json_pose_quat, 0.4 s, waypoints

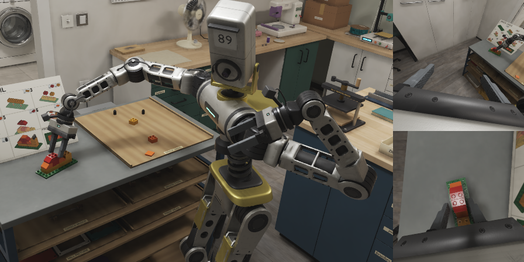R 608 -343 73, 35 24 -91, 57 -82 0, 44. L 202 344 453, 80 -30 -52, -42 -90 -13, 110. Base. Camera 663 1190 985, -34 -81 -47, -93 35 7
{"right": {"position": [0.608, -0.343, 0.073], "rotation": [0.066, -0.931, -0.294, -0.207], "gripper": 0.044}, "left": {"position": [0.202, 0.344, 0.453], "rotation": [0.053, 0.843, -0.220, 0.487], "gripper": 0.110}, "base": [0.000, 0.000, 0.000]}

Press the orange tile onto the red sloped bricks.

{"right": {"position": [0.535, -0.342, 0.095], "rotation": [0.069, -0.925, -0.316, -0.198], "gripper": 0.045}}
